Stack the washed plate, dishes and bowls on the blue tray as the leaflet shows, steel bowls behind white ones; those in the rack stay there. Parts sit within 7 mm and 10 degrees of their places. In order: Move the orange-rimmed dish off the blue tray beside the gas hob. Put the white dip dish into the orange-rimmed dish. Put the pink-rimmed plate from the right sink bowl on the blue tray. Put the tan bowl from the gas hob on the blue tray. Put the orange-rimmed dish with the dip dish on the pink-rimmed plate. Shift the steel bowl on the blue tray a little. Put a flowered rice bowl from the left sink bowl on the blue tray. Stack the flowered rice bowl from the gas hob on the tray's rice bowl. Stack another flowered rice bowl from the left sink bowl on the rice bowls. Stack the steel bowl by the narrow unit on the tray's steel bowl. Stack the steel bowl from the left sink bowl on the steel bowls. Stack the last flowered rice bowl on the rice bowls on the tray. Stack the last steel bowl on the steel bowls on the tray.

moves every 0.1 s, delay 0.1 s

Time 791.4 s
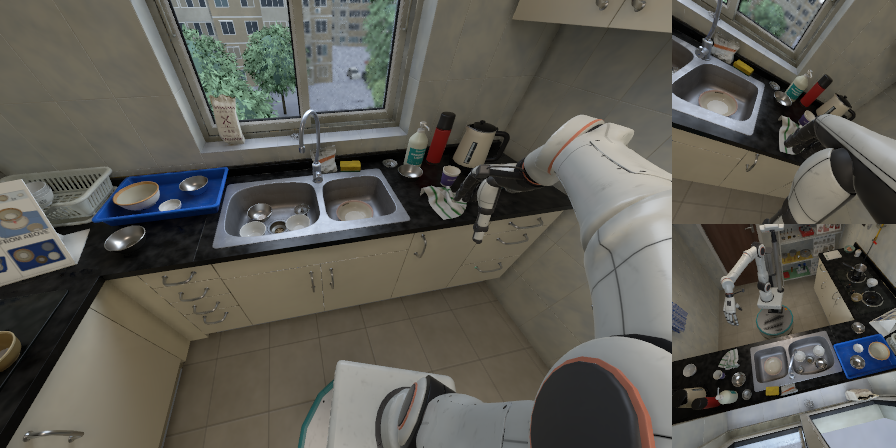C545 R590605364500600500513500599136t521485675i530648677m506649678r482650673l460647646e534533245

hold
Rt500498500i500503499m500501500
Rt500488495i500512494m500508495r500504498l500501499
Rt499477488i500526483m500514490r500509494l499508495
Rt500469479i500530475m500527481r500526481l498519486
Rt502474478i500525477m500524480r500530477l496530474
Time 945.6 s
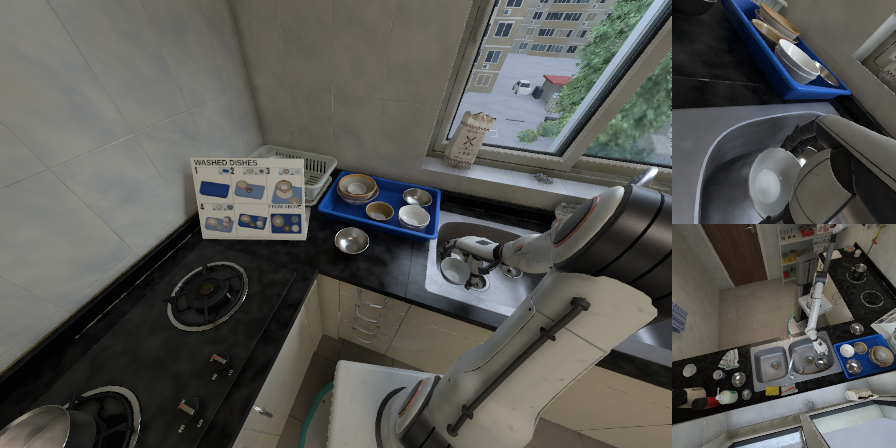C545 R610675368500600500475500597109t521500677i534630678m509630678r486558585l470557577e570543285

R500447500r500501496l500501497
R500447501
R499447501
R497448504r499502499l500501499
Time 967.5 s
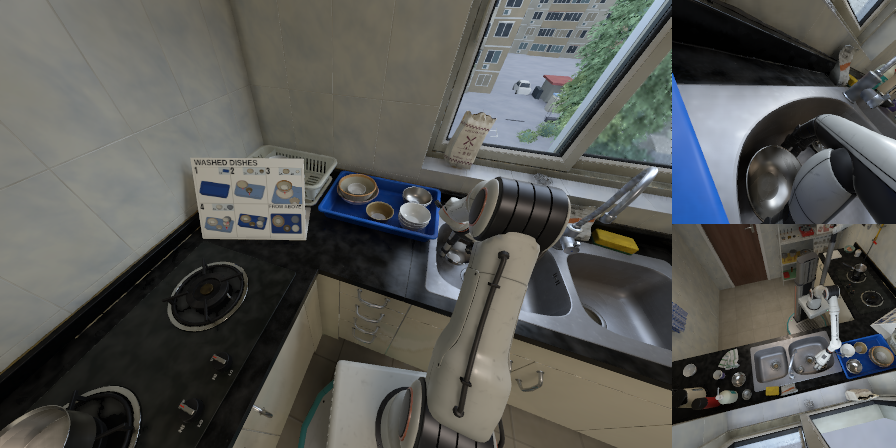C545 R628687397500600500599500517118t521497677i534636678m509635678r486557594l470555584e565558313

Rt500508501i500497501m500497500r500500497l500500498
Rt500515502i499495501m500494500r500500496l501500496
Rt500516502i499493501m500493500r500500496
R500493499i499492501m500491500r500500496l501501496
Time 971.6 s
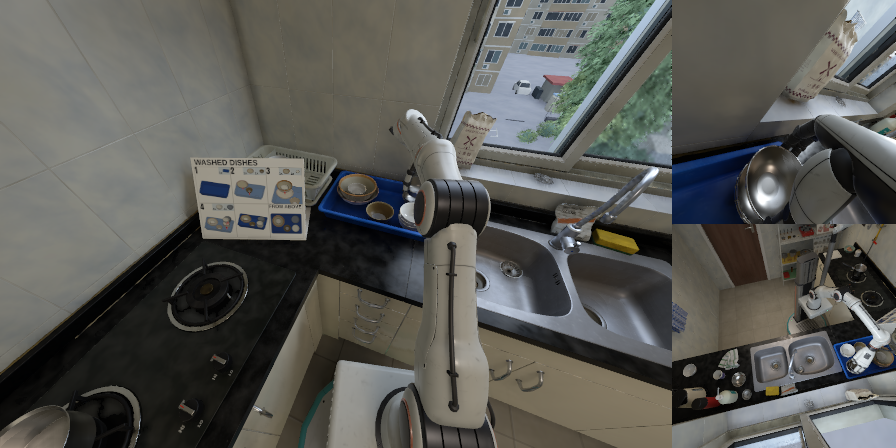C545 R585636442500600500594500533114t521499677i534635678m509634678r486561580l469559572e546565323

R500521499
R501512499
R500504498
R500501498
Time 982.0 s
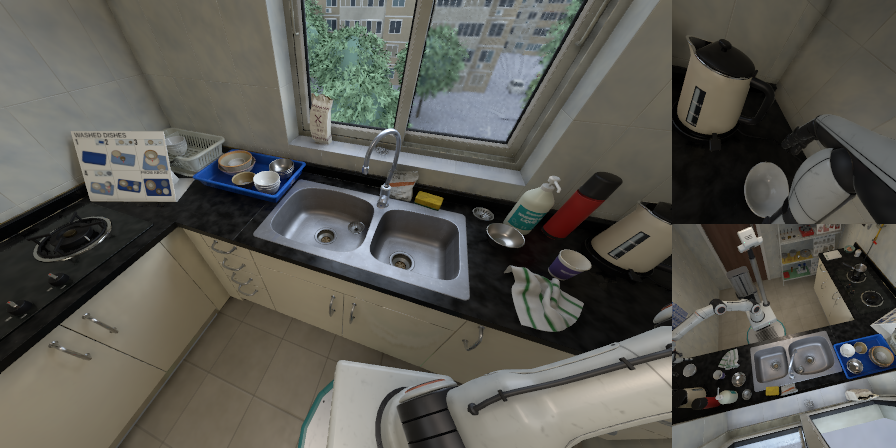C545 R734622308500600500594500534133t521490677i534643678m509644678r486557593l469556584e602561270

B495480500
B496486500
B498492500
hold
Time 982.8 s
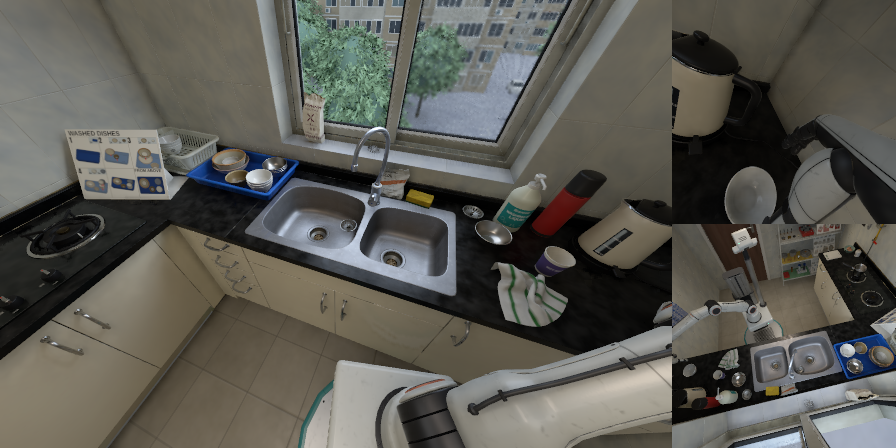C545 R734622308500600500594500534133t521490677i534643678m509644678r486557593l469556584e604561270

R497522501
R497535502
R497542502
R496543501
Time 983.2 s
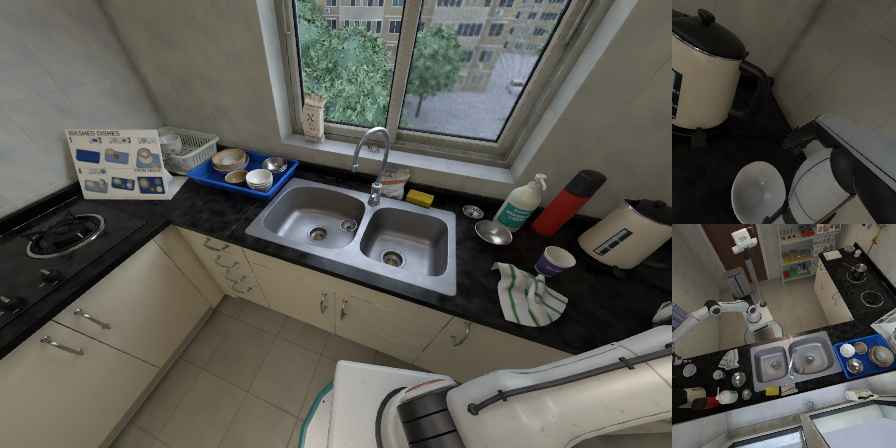C545 R734633309500600500594500534133t521490677i534643678m509644678r486557593l469556584e604561270

R497536500
R498525500
R499517500
R499507500
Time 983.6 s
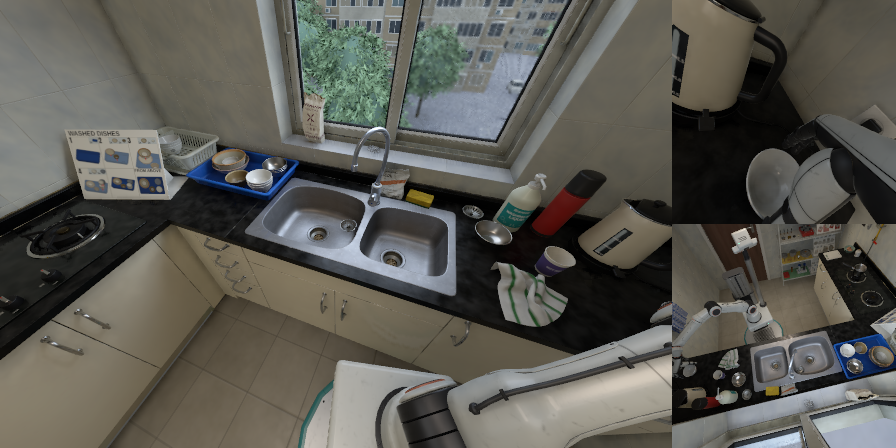C545 R733648309500600500594500534133t521490677i534643678m509644678r486557594l469556584e605563270

hold
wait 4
R499499499
hold
hold
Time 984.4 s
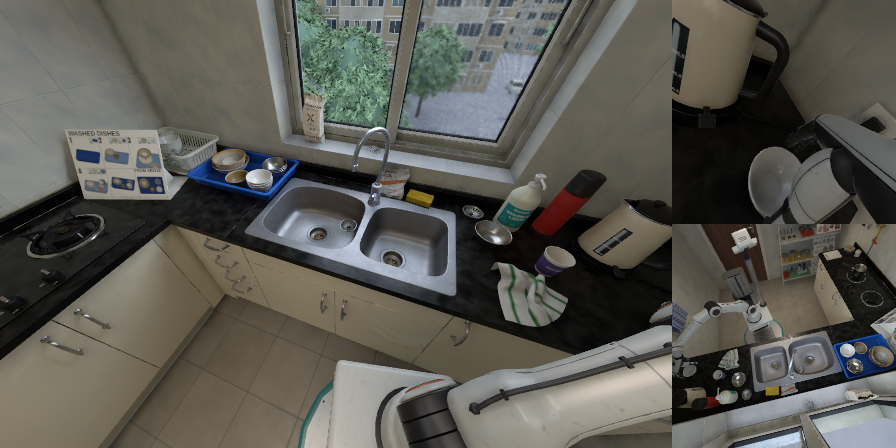C545 R733649309500600500594500534133t521490677i534643678m509644678r486557594l469556584e605563270

hold
Rt500504500i500496500m500495500
hold
Rt500504500i500497500m500495500
Rt500503500i500497500m500495500
Rt500504500i500497500m500495500
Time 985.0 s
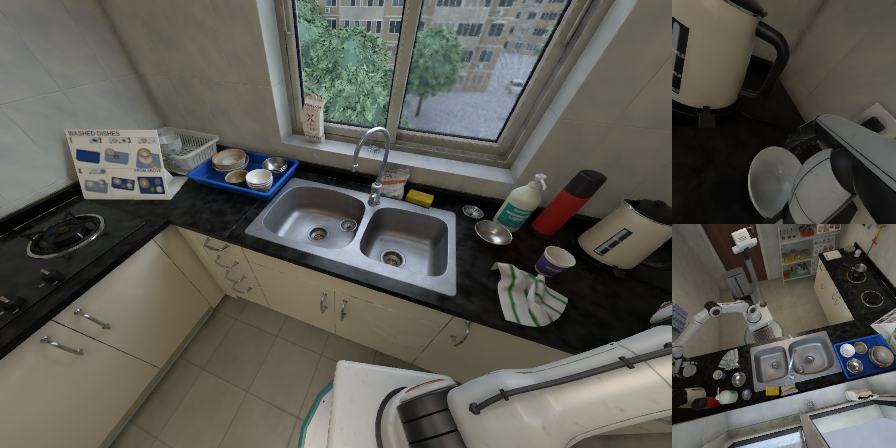C545 R733649309500600500594500534123t521494677i534639678m509639678r486557594l469556584e605563270

Ri500497500m500495500
Rt500503500i500497500m500495500
Rt500503500i500497500m500495500
Rt500503500i500497500m500501500
Rt500499500i500497500m500502500
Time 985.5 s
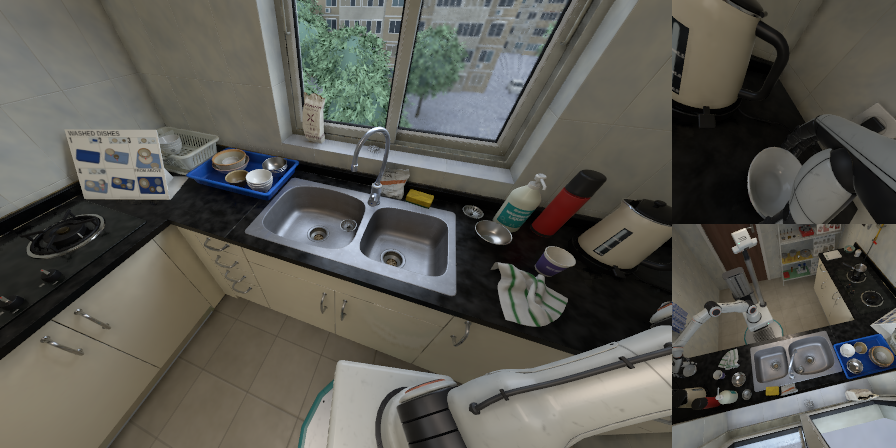C545 R733649309500600500594500534113t521499677i534634679m509632678r486557594l469556584e605563270

Rt500499500i500502500m500499500
Rt500505501i500499500m500495500r500500499l501500499
Rt500512501i500496501m500493500r500500496l501501496
Rt500516501i499493501m500492500
R499492500m500492500r500500496l501501496
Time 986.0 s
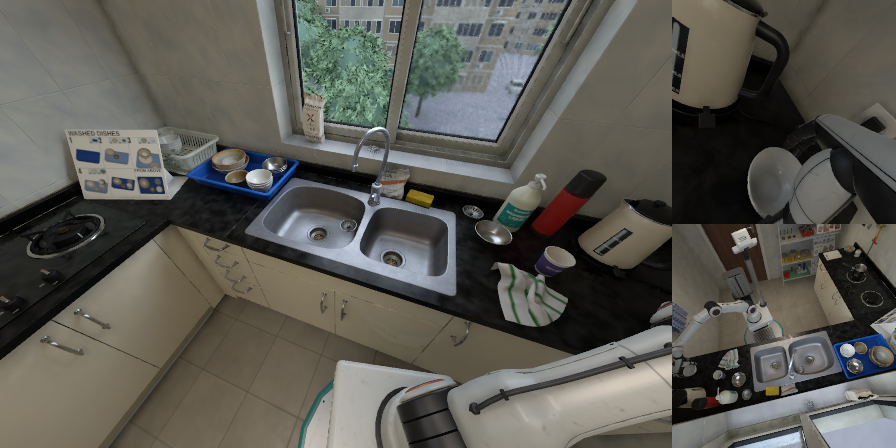C545 R733649309500600500594500534110t521501677i534633679m509632678r486557591l470556582e605563270

R500480500r499500496l501501497
R500464500r499500496l501501497
R499452499r500501496l500501497
R496446501500499500500r500501496l500501497
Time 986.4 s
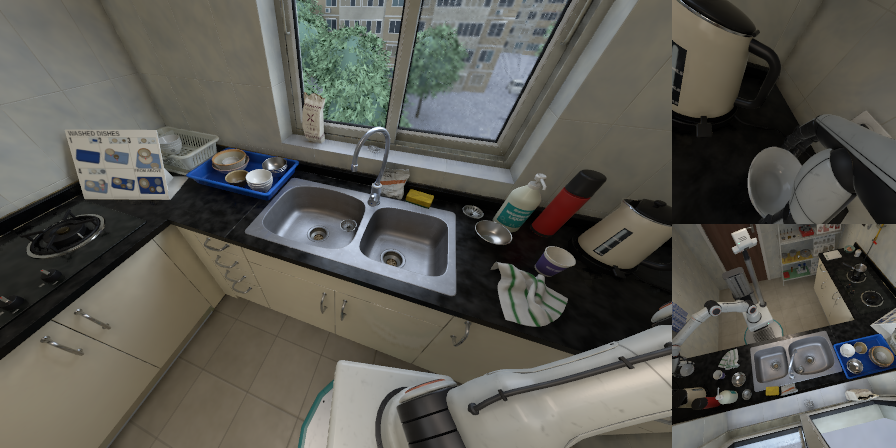C545 R733639309500600500594500534109t521502677i533633679m508632678r486557586l470557578e604561270

R490445503500498500500
R478453507500496500500r500501496l500501497
R464463512499494500500
R454475515499492501500
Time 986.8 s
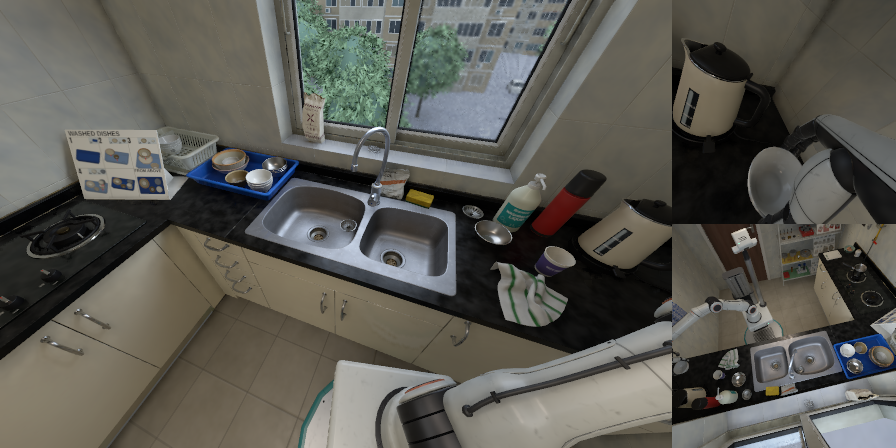C545 R726618311501600500593499538109t521502677i533633679m508632678r486559582l469559574e599556269

R449482517500490501500r499502498l500501499
R447488517500490501500
R446492518500491501500
R447495518500491501500
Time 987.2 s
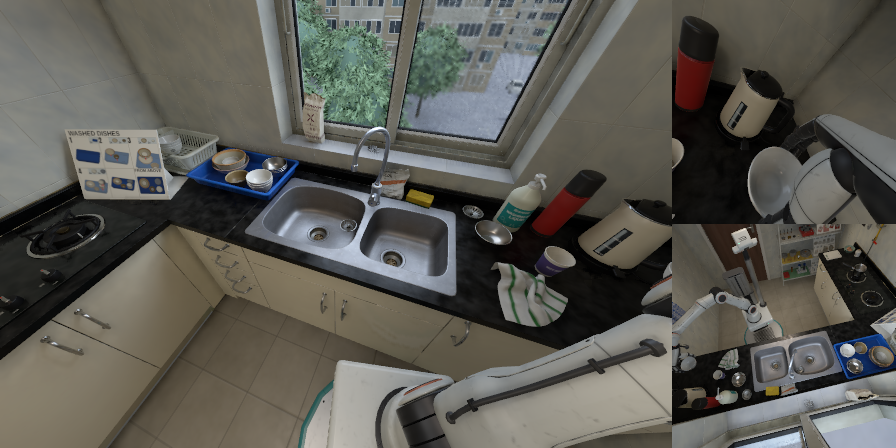C545 R705611318501600500587499550109t521502677i533633679m508632678r486560580l469560573e582543268

R446497518500490502500
R446498518500490502500
R446499518500490502500
R446499517500490502500
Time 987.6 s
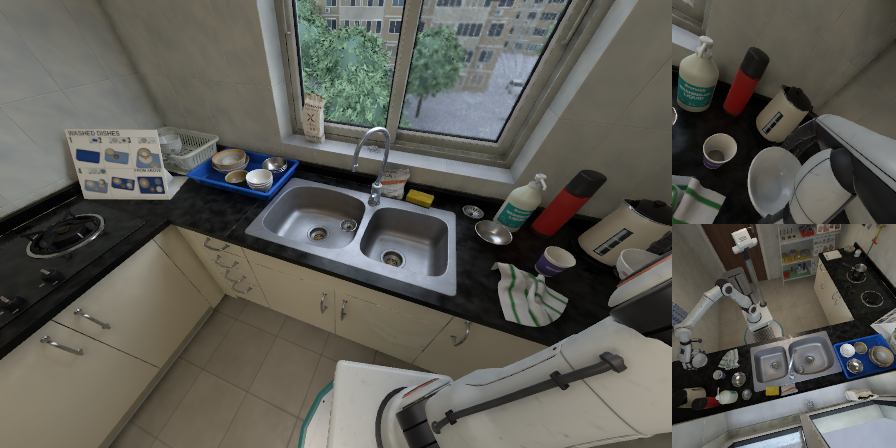C545 R682611326502600500579499562109t521502677i533633679m508632678r486560580l469560573e565536265

R447500517500490502500
R447500518500490502500
R446499518500491502500
R445499518500490501500
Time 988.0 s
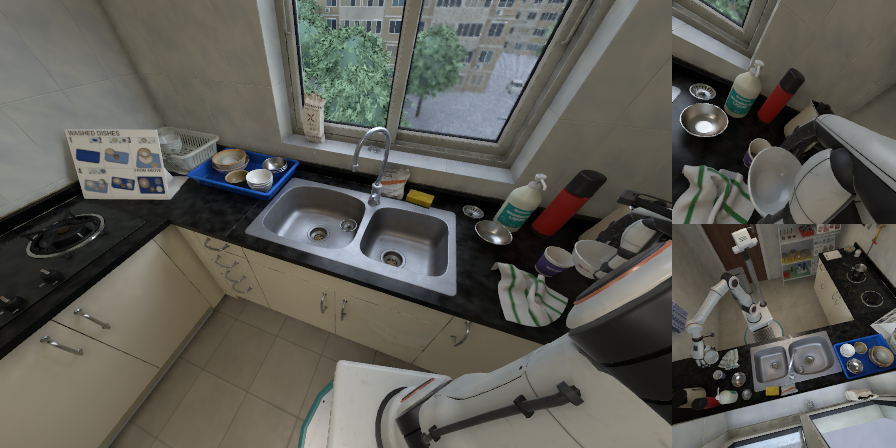C545 R659611334501600500569499573109t521502677i533633679m508632678r486560580l469560573e551533260

R447499518500490501500
R446500518500490502500
R446500518500490502500
R445500518500490502500
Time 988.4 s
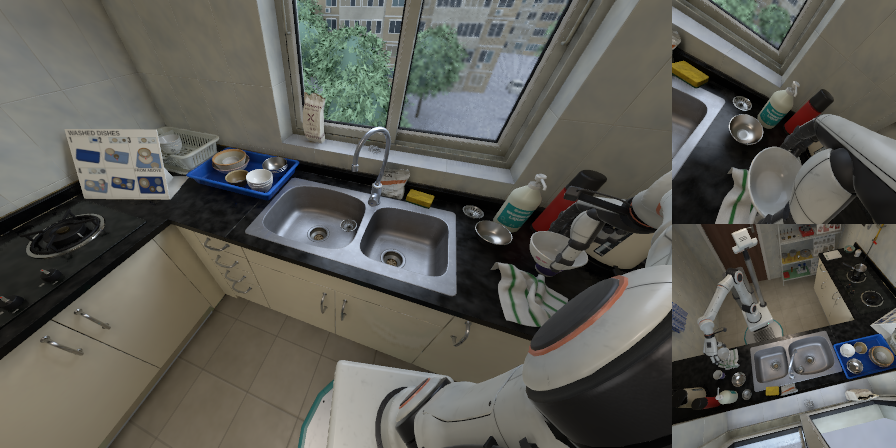C545 R636611341502600499557500582109t521502677i533633679m508632678r486560580l469560573e539532254

R446499518501491502500
R446499518501490502500
R446500518500490501500
R447500518500490501500
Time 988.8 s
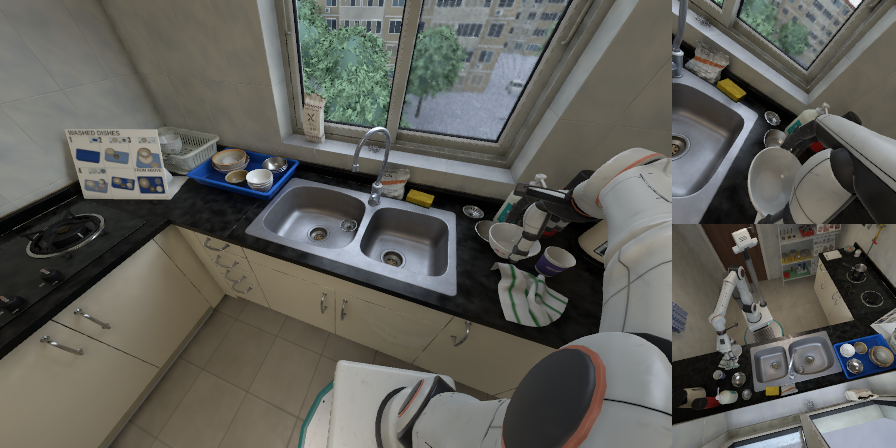C545 R613611349501600500545500589109t521502677i533633679m508632678r486560580l469560573e531533245

R446500519500490502500
R446499518500490502500
R447500518501491502500
R446500518501490502500
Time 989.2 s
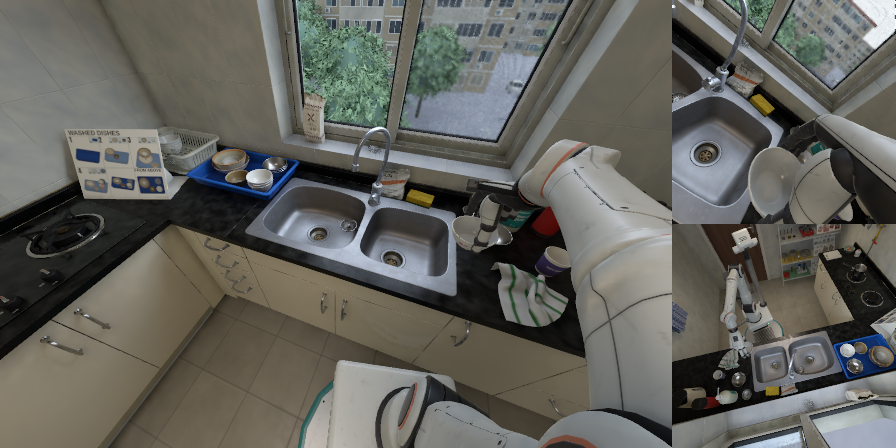C545 R590611356501600499532501595109t521502677i533633679m508632678r486560580l469560573e530534238

R446500518501490501500
R445500518500490502500
R446500518500490502500
R447500518501490502500
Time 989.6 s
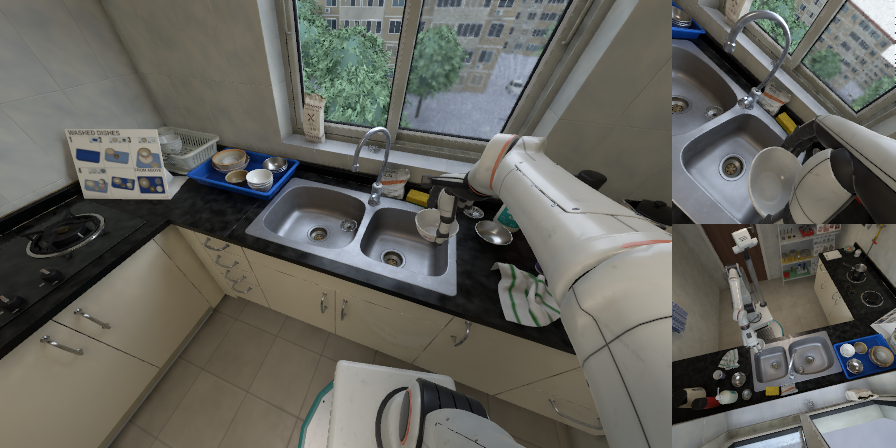C545 R567611364502600499518501598109t521502677i533633679m508632678r486560580l469560573e534535234

R446500518501490502500
R446500518501490502500
R447499518501491502500
R447500518500491502500
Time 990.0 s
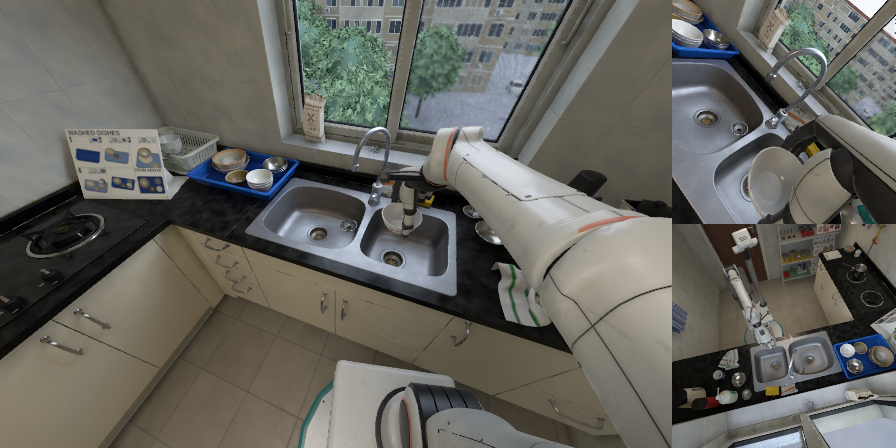C545 R544611372501600499503501600109t521502677i533633679m508632678r486560580l469560573e539534237

R447500518500490501500
R446500518501490502500
R447499518501490502500
R446500518501490502500
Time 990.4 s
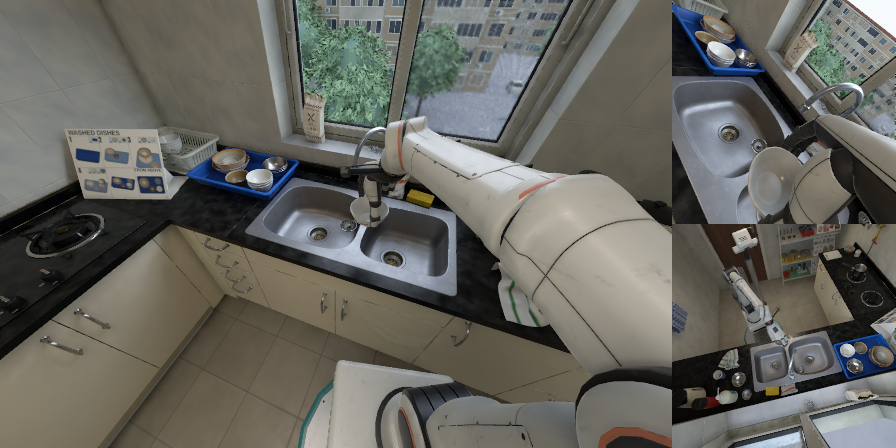C545 R521611379502600499489501599109t521502677i533633679m508632678r486560580l469560573e542533245

R446500518501490502500
R447500517501491502500
R448500517501491502500
R448500518501490502500
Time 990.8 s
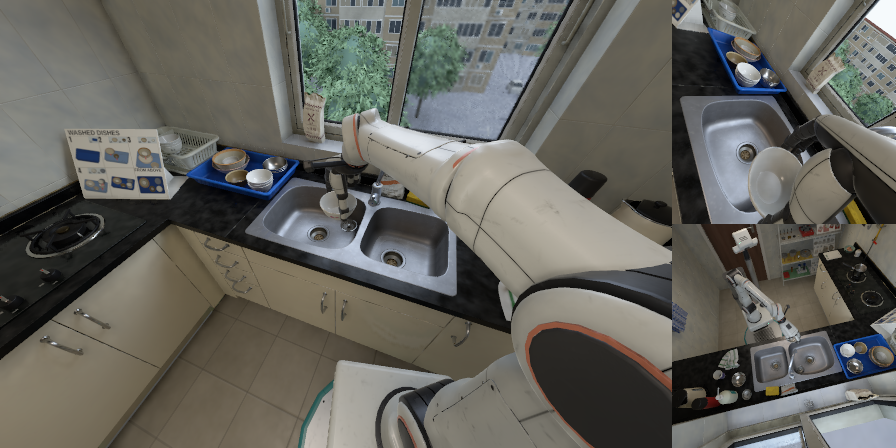C545 R498611387502600499475501597109t521502677i533633679m508632678r486560580l469560573e540532258

R446500518501490502500
R447500518501491502500
R447499518501490502500
R447499518501490501500
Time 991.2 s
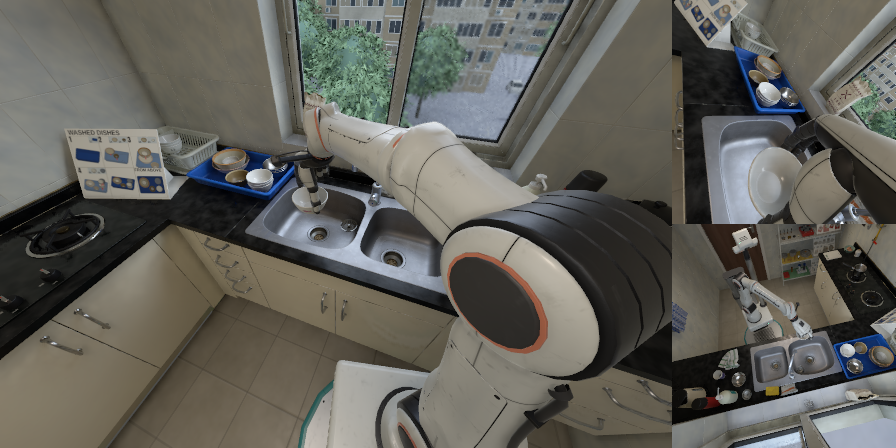C545 R474611395501600499461501592109t521502677i533633679m508632678r486560580l469560573e534534272

R448500517501491501500
R447500517501491502500
R448500517501490502500
R448499517501490502500
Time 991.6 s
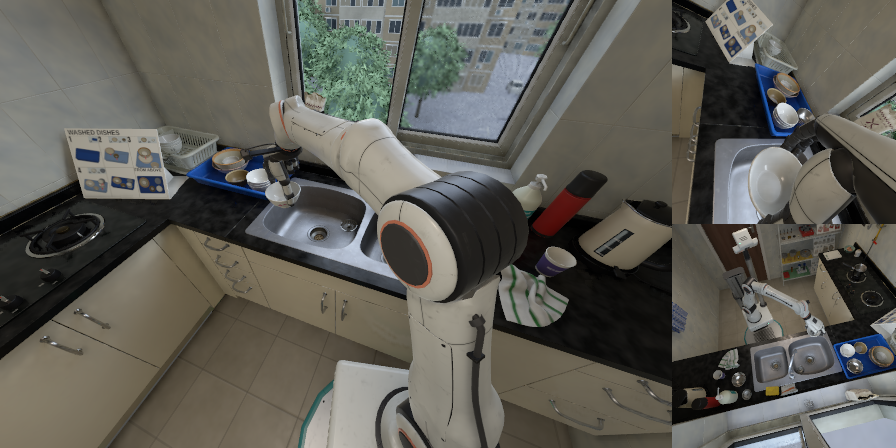C545 R452611402502600499448502586109t521502677i533633679m508632678r486560580l469560573e524540286

R448500518501491502500
R456500515501492502500
R466500511501494502500
R479499507501496502500
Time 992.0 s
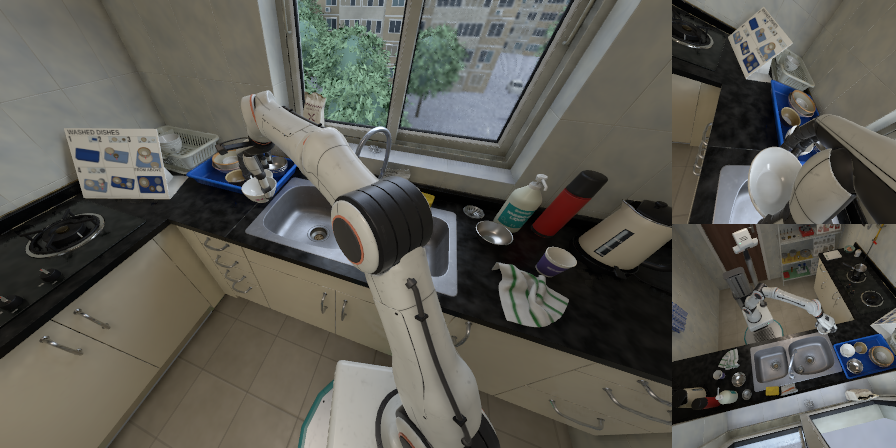C545 R431612409502600499437502578109t521502677i533633679m508632678r486560580l469560573e512550299

R491499503
R499498500t499513501i500494501r500501499
hold
hold
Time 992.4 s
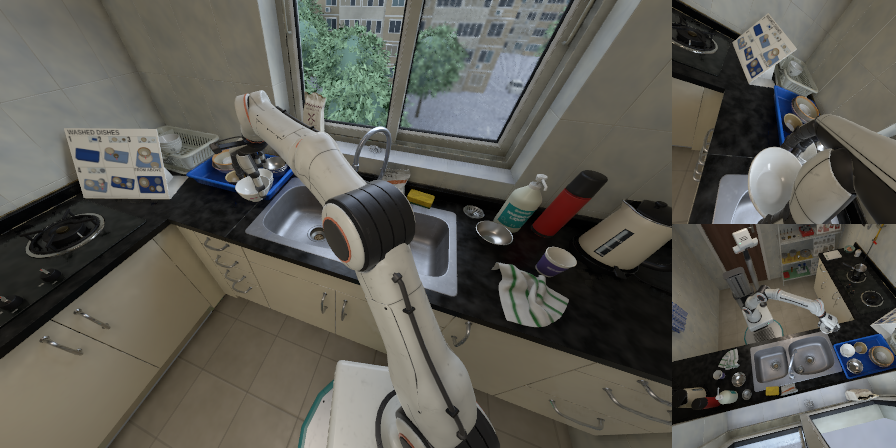C545 R427612410501600499435501576109t521502677i534633679m508632678r486561580l469560573e509554303

hold
hold
R502498499
hold
hold
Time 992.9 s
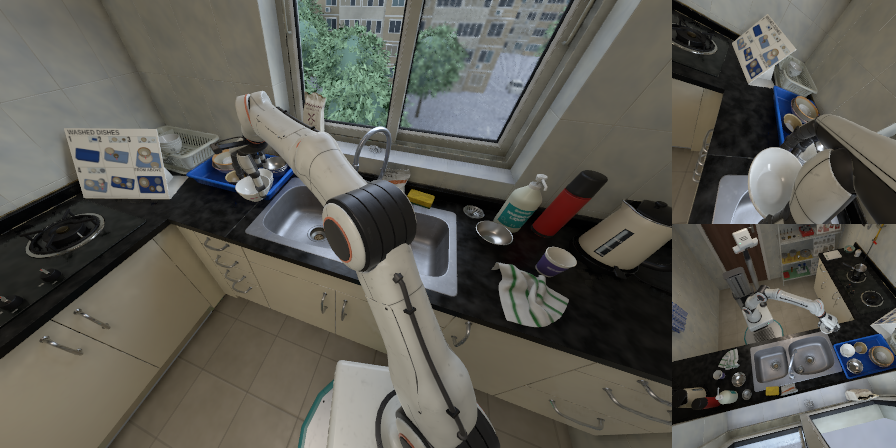C545 R427612411500600500436501576109t521502677i534633679m508632678r486561579l469560572e509554303

hold
B500502499
B501510494
B502521488
B503531483
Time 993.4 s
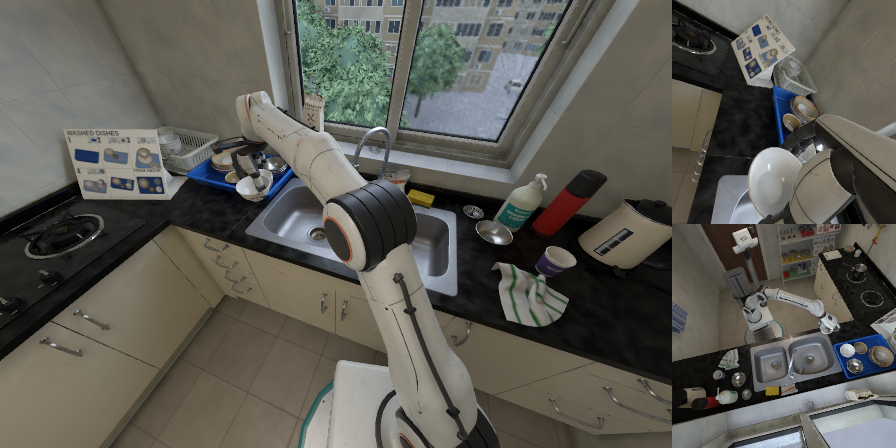C545 R427611411500600500436500576109t520502677i534633679m508632678r486561579l469560572e508554303

Rt501513501i500495500 B503540478
B504549472
B505556468
B506561465
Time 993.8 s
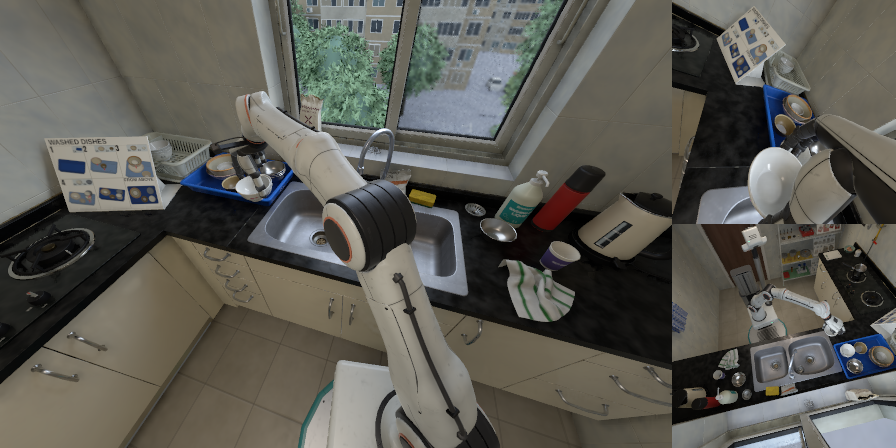C545 R427612411500600500436500576109t521502677i534632679m509632678r486561579l469560572e509554303

B507564463
B507567461
R501499499 B507566462
B507566462
